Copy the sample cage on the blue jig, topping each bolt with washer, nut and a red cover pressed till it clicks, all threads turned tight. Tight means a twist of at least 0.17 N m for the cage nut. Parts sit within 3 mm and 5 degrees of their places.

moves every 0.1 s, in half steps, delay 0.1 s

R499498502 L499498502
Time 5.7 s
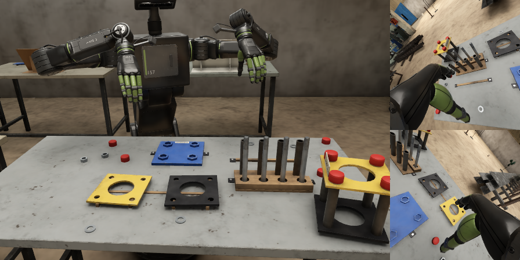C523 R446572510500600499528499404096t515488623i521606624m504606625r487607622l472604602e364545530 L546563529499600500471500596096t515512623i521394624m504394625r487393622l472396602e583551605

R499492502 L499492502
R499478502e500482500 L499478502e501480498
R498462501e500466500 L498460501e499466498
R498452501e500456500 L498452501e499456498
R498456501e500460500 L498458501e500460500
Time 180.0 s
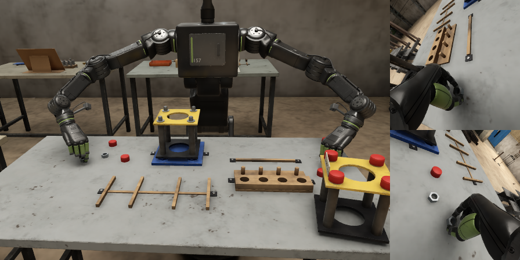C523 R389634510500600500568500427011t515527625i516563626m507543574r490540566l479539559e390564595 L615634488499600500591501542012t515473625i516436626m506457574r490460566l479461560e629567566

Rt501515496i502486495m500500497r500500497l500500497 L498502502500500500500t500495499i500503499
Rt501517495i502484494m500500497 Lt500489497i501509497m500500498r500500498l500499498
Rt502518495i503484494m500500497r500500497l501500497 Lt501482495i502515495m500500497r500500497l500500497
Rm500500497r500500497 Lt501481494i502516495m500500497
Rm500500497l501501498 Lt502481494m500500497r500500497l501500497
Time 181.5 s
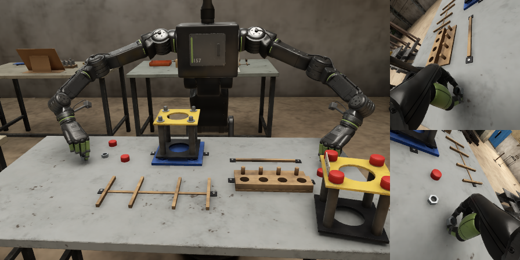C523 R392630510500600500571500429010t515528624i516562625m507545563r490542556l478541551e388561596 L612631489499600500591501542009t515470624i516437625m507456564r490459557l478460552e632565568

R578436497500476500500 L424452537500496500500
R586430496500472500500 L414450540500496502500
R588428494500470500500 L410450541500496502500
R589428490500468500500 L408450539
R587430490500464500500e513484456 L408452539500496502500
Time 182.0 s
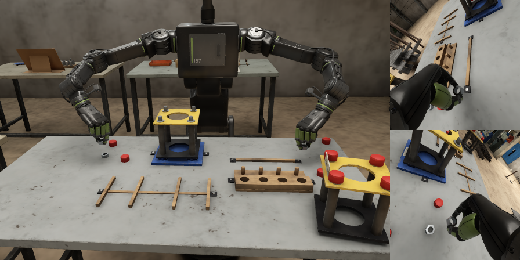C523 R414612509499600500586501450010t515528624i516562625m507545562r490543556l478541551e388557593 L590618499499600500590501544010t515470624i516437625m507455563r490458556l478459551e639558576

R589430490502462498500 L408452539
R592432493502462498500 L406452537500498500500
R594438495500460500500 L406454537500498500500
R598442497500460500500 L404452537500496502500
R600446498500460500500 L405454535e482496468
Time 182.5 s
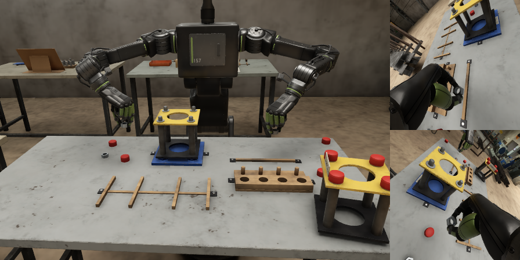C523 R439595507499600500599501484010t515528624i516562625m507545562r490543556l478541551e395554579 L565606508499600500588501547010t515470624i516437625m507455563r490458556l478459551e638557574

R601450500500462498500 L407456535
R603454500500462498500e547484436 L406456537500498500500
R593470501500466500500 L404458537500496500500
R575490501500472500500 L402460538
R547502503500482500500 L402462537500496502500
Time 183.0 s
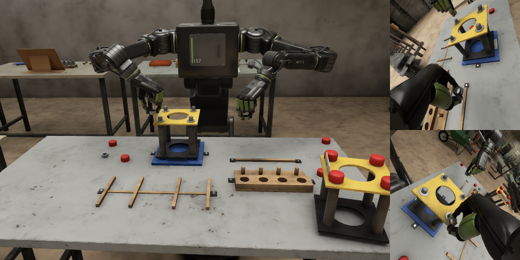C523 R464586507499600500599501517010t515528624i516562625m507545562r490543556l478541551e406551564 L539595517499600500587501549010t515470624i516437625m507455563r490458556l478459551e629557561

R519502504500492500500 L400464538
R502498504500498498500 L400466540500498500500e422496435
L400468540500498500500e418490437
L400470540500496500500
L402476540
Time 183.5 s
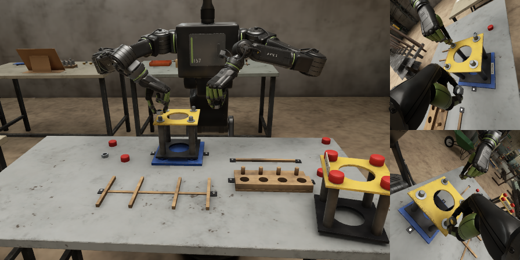C523 R466587507499600500598501520010t515528624i516562625m507545562r490543556l478541551e408552563 L512587527499600500586500551010t515470624i516437625m507455563r490458556l478459551e608556544

L410486537500498500500
L427500531500498500500
R502498502 L454506521
L483504510
L500500504
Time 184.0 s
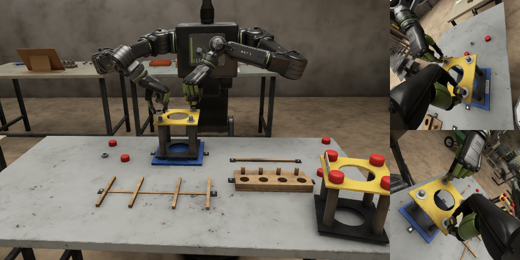C523 R466587507499600500598501520010t515528624i516562625m507545562r490543556l478541551e408552563 L496586533500600501585500553010t515470624i516437625m507455563r490458556l478459551e591557537

hold
Rt503517495l500501500
hold
hold
R500502502500500502500 L500502502500498500500
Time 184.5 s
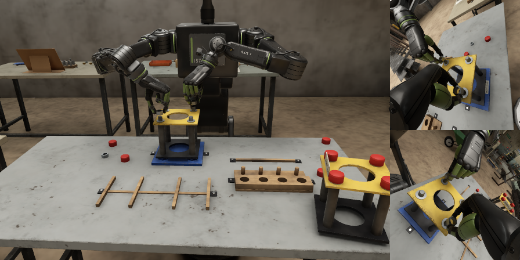C523 R466587507499600500598501520010t516528624i516562625m507545562r490543556l478542551e408552563 L496586533499600501585500553010t515470624i516437625m507455563r490458556l478459551e591557537

R502506504 L500506502
R502508504 L502508502500498500500
R502510502 L502510502
R502512502 L502510502
R502510502 L502510502
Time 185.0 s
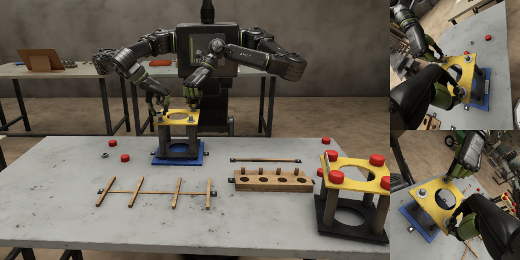C523 R466590507499600500598501520010t517528624i516562626m507545562r490543556l478542551e408553563 L496589533500600501584500554010t515470624i516437625m507455563r490458556l478459551e591558537

R500506504 L502506502t503483495r500499499
R500500504
hold
hold
R500498502502516502500t501518495i503481493 L500498504504518502500t503481494i503519493
R500498502504536502500t501519494 L500498502506538501500t503480494i503520493e516488502
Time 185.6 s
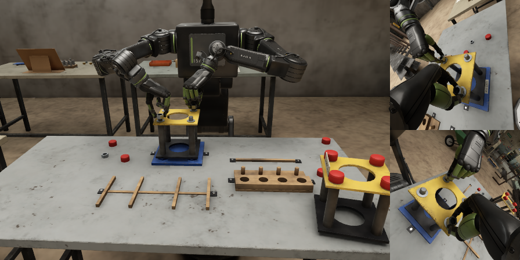C523 R466590507499600500598501519010t516529624i515562626m507545562r490543556l478542551e408554564 L496590533499600501585500552010t515470624i516437625m507455563r490457556l478459551e592559537

R500498502502562502500 L502498502506562501500
R500498502500584502500e455492547 L500498504502582500500
R498498502498590500500 L500498504500588500500
R498498502498586498500 L500498504500586500500
R500498502500566498500 L500498504500568502500
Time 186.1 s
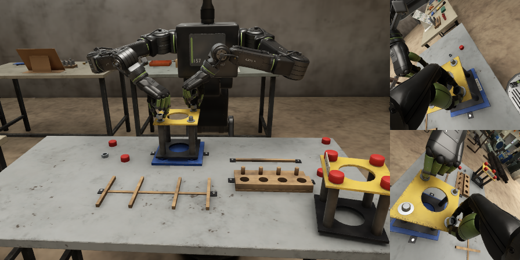C523 R466590507499600502589501455010t515529624i515562625m507545562r490543556l478542551e397552575 L496590533501600504599499490009t516470624i516437625m507455563r490457556l478459551e591557537

R500498502500532500500 L500498504500534502500
hold
hold
R500498504498500502500t502514496i502485495 L502500504496500500500t501485496i502515495
R501500506496500502500t501505499i501495499 L502502504494500503500t501495499i501505499
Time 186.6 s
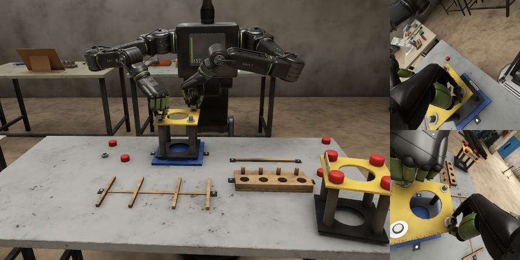C523 R466590507500600502578501437010t515529624i515562625m507545562r490543556l478542551e396551576 L496590533501600503595500468009t516470625i516437625m507455563r490457556l478459551e589558536

R501500506t500499500i500501500 Lt500501500i500499500
R505500507t500497500i500503500 L500500500t500503500i500497500
R526500513t500497500 L484502484
R541498523 L472500469i500498500
R518498530t500501500 L496498468i500499500
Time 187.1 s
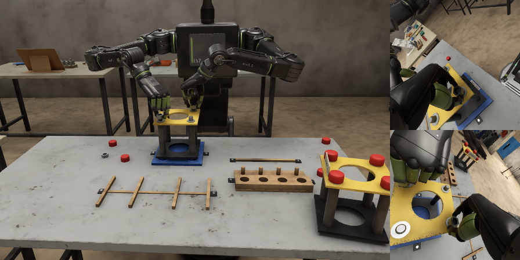C523 R469591509500600500578500437014t515526624i515566626m507545562r490543556l478542551e397552576 L493591531500600501595500467016t516476625i515434625m507455563r490457556l478459551e585558536

R479498527i500502500m500499504r500498504l500498503 L532496484m500501502r500501502l500501501
R450496488t500501500m500499506l500499503 L548498533m500501506r500501504l500501504e552500512
R445496446i500501500m500500506r500498507l501498505 L537498578t499500500m500502507r500502507l501502506
R475498437m499500506e519494470 L504500572m500500506
R516500460i499494499m499500505r500499504l500500503e524494463 L471500529i501507499m500500504r500501504l501501504
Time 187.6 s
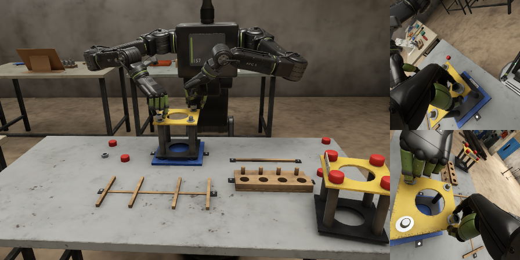C523 R462591505500600500578500437015t515527624i515570626m507544568r490541562l478540555e396551577 L499591537500600501595500468016t516474625i515431626m507457569r490459561l478460555e593559538

R552498512m500499503r500500502l500500502 L456498471500500500500i500501500
R559498558m500500502r500500502 L465498427m500500502r500500502l500500502
R528496567m500500502r500500502l500500501 L499496436t497498499m500500502r500500502
R487498544t505505500l500500501 L533498472t494493498
R452498489 L548500531t499498499
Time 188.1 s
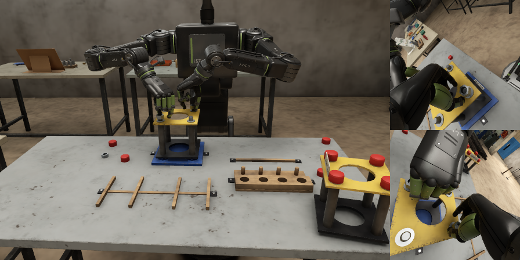C523 R470591512500600500578500437014t514526624i515567626m506543573r490540565l478540558e394551579 L494591528500600501595500468015t516474625i515433625m507457573r490460565l478461559e588558536

R445498446l501500501 L539498574r500500501e550502514
R475498436i500499500 L504500570e515498504
R516498460t499500500i500495499l501499501 L471500531i501507499
R552498512 L455498473i500502500
R559498558 L465498427m499500501
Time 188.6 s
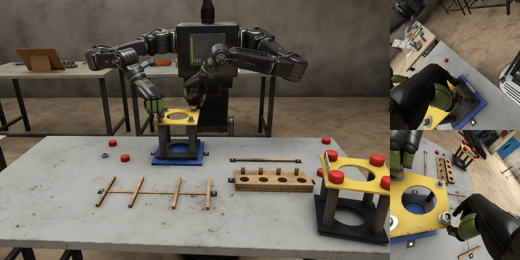C523 R465591502500600500578501437013t515527624i515567626m506543574r490540566l479539559e398551574 L495591538500600501595500468014t515473624i515433625m507457574r490460566l478461559e588558536

R528498567t503501500i500501500 L500498434
R487498544t506505500i500501500 L531498470t492493500
R450498490 L546498531t498498500
R445498446t501500500 L539498576
R475498436i499499500 L506500570e517500504
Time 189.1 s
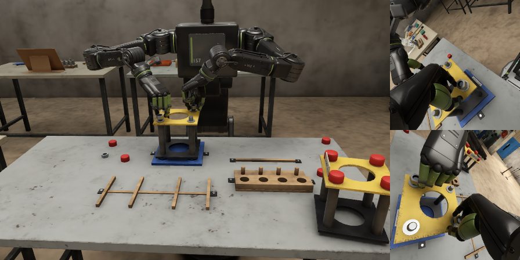C523 R465591510500600500578500438016t516527625i516571626m506543574r490540566l479539559e395551578 L498590532499600500595501468017t514473624i514427626m506457574r490460566l478461559e593559538

R516500460t499500500i499494499 L473500531i501507499
R552500514i500498500e514498480 L456498471i500502499
R559498560e494490505 L466498429
R528496567t503501500e483496524 L499496436i500499500
R487498542t506506499e478498533 L531498472t494494499
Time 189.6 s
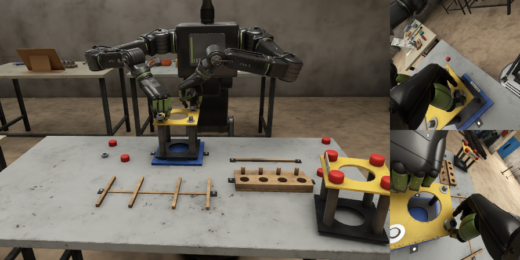C523 R471591510500600500578500437017t513524625i515567626m506543574r490540566l479539559e396551576 L492591529500600501595500468017t517477625i515434625m506457574r490460566l478461559e586558535

R450498490t502502500 L548498529t499498500
R445498446 L539500576
R477496438t499500500 L504498570t501500500
R516500460i499494499 L471500531i501507499
R550500512 L456498471i500502500
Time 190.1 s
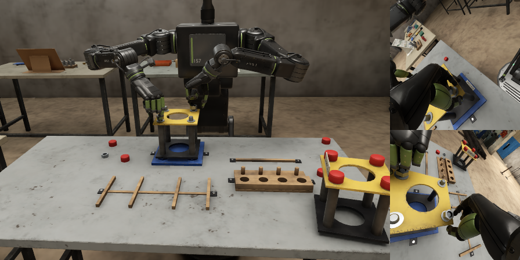C523 R463591503500600500578500437014t515527625i515568626m506543574r490540566l479539559e397551574 L498591539500600501595500468015t515473624i515431626m506457574r490460566l478461559e591559537

R559498558i500499500 L465498427
R528498567 L499496436
R487498542t506505500 L531498472t493493499e523492503
R450498490t502502500 L548500531t498498500e552498512
R445496446 L539498574
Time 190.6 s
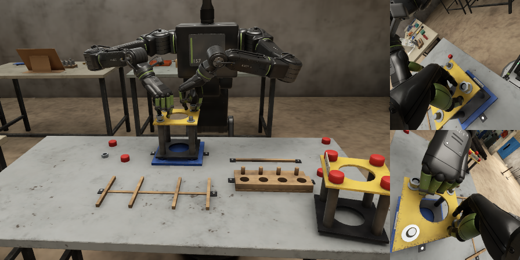C523 R467591512500600500578500437014t515526625i515567626m506543574r490540566l479539559e394551579 L496591528500600501595500468014t515473624i515432626m506457574r490460566l478461559e591558537

R475498438 L506500570
R516500462i499495499 L471500529t501500500i501507499
R552498512 L457498473i500502500
R559498558 L466498429i500501500
R528498567t502501500e483494524 L499496436
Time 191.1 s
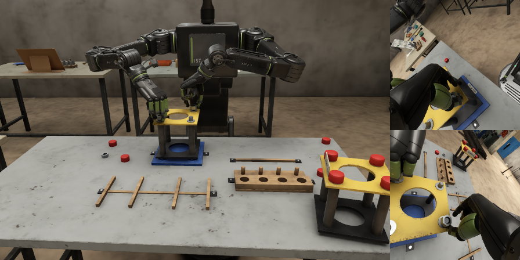C523 R468591505499600500578501437017t510523625i515567626m506543574r490540566l479539559e397551575 L493591534501600502595500468018t522477625i515433626m506457574r490460566l478461559e586559536

R487498544t505505499e478492533 L531496470t493494499
R452498489t501501500e486494520 L548498529
R445498446 L539500574t500499500
R475498436 L504500570
R516498462i500495499 L471500531i501507499
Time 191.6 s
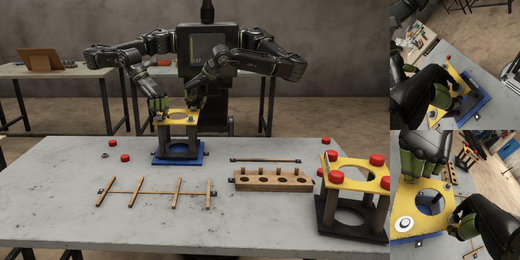C523 R462591505500600500578500437015t515526625i515569626m506543574r490540566l479539559e396551577 L500591537500600500595500468015t515473625i515430626m506457574r490460566l478461559e593559538

R552498514 L457498473i500502500
R559500558 L466498429
R528498567 L499496436
R487498542t505506499 L531498470t492494498i500500499e523494503
R450498488t501502499 L548500529t498498499
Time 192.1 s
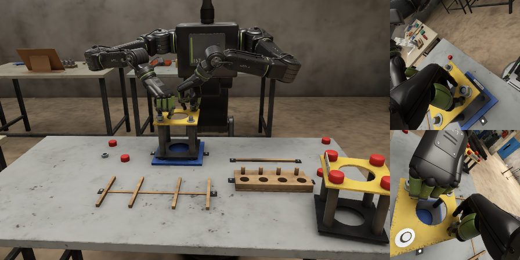C523 R470592512499600500578500437014t515526625i515567625m506543574r490540566l479539559e394551579 L494591528500600501595500468014t516474625i515433626m506457574r490460566l478461559e588559536

R443498446 L539498574
R475498438i499499500 L506500572
R516500462 L471500531i500507499
R552498512e512492481 L457498473i500502500
R559498558e498494502 L466498429
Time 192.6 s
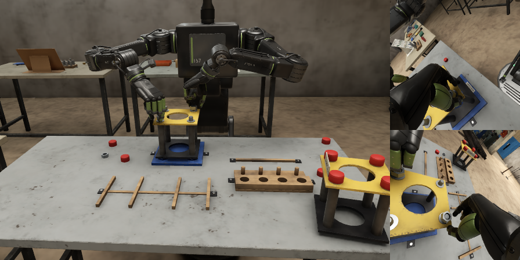C523 R465592503500600500578500437013t515527624i515567626m506543574r490540566l479539559e398551574 L495591538500600501595500468014t515473624i515433625m506457574r490460566l478461559e588559536

R528498567e483496524 L498496434t497499500
R487498542t505505500 L531496470t493494499
R450498490t501501500 L548500531t498498500
R445496446 L539498574t500499500
R475498436 L506500570i500502500
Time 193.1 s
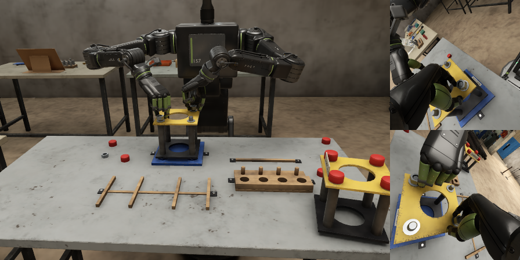C523 R465592510500600500578500438016t515527624i516571626m506543574r490540566l479539559e395550578 L498591532499600500595501468017t514473624i514427626m506457574r490460566l478461559e593560538

R512500460 L474500533t501500500i501507499e477494493
R527500503 L475498491i500502500
R520498538 L496498462
R512498537 L505498469
Lt498500500
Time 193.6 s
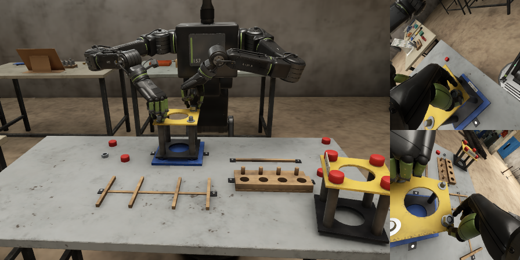C523 R466592507500600500578500437014t515526624i515567626m506543574r490540566l479539559e396551577 L496592534500600501595500468014t517474625i515433626m506457574r490460566l478461559e590559537

hold
Lt499499500
hold
hold
R502496504
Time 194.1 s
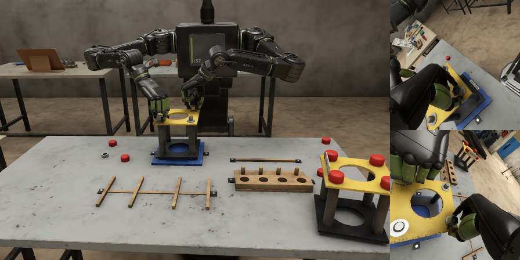C523 R466592507500600500578500437014t515526624i515567626m506543574r490540566l479539559e396551577 L496592533500600501595500468014t515474625i515433626m506457574r490460566l478461559e590559537

L504498504
hold
hold
hold
R526496513 L484498484
R543496525500502500500 L472498465500502500500
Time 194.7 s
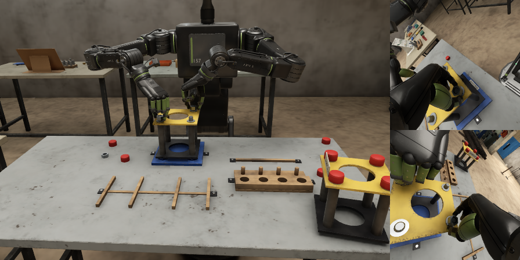C523 R466592508500600500577500437014t515526624i515567626m506543574r490540566l479539559e396551576 L496592533500600501595500468014t515473625i515433626m506457574r490460566l478461559e588559536

R520496532 L496498466
R479498527 L533498486
R450498488 L546498535
R445496446 L537498578
R475498436 L506500570
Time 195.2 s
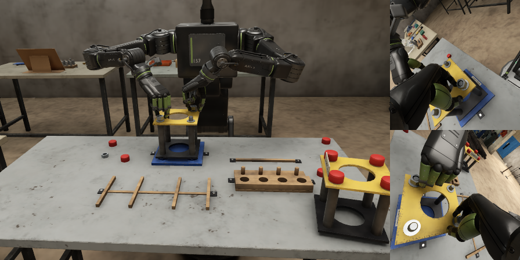C523 R465592510500600500578500437016t515526624i516571626m506543574r490540566l479539559e395551578 L498591532499600500594501467017t515473625i514427626m506457574r490460566l478461559e593560538

R516500460e524494463 L473500531i501507499
R552500512e514494480 L456498471i500502500e454490485
R559498558 L466498429
R528498567 L499498436i499500500
R487498544t505506500 L531498472t495494499
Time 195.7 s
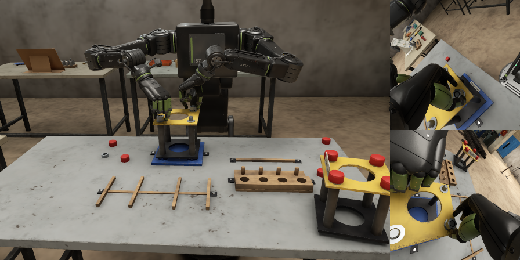C523 R471592510500600500577500437017t513524624i515567626m506543574r490540566l479539559e396550577 L492592529500600501594500467016t517476625i515433626m506457574r490460566l478461559e586558536

R450498490t501502500 L548498531t499499500
R445498446 L539498574
R475498436 L504500570i501503499
R516500460 L471502531i502508499
R552498512 L457500473i501502500
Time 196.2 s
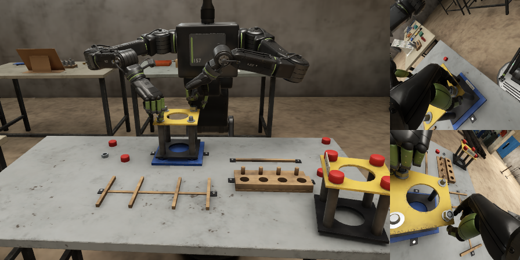C523 R463592503500600500577500436013t515527624i515568626m506543574r490540566l479539559e397551575 L498592539500600501594500467014t514474625i515432626m506457574r490460566l478461559e591560537

R559498558e494492505 L465498427t501500500
R528498567 L498496434i499500500e485488494
R487498544t505505500 L533496474t495494498
R451498492 L548498531t499498499
R445498446t500501500 L539500576
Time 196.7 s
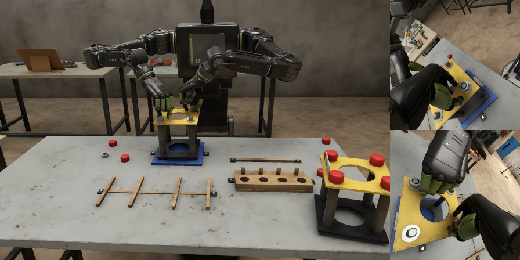C523 R467592513500600500577500436014t515527625i515567626m506543574r490540566l479539559e394549579 L497592528500600501594500467014t515473624i515433626m506457574r490460566l478461559e591559537

R475498436t499500500 L504500570
R514500460 L471500531i501507498
R552498512 L456498471i500502499
R559498558 L465498427
R528496567t503501500 L501498436
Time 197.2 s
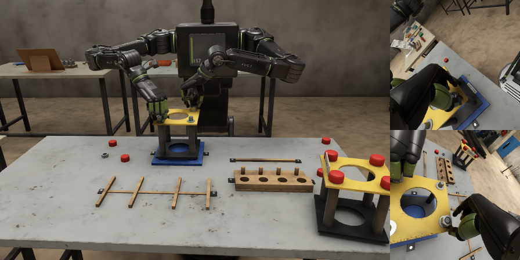C523 R468592506499600500577501436018t509523625i515567626m506543574r490540566l479539559e397550575 L493592534501600501594500467018t521478625i515433625m506457574r490460566l478461559e586559536

R487496544t506505499 L531498472t494494499
R450498490t502502500 L548498531t499498500
R445500446 L539498576e552500514
R475500436 L506500570t501500500i501502500
R516500460 L471500529i501508499
